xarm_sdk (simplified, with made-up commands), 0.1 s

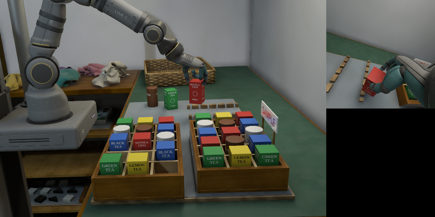R 554 41 151, 14 33 -93, 92 -40 0, 24, tips 13 14 104, 13 64 105, 6 37 55. Base. Camera 476 -1046 415, -3 95 -31, 100 2 -4
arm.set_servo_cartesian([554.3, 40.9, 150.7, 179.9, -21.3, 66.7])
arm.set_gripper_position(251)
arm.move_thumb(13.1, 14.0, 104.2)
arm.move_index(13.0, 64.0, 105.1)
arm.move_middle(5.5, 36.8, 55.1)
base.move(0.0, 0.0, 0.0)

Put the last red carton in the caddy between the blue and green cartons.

arm.set_servo_cartesian([521.2, -18.7, 160.5, 180.3, -21.0, 70.5])
arm.set_gripper_position(94)
arm.move_thumb(13.8, 21.1, 103.5)
arm.move_index(13.5, 57.5, 104.4)
arm.move_middle(5.5, 36.8, 55.9)
base.move(0.0, 0.1, 0.0)
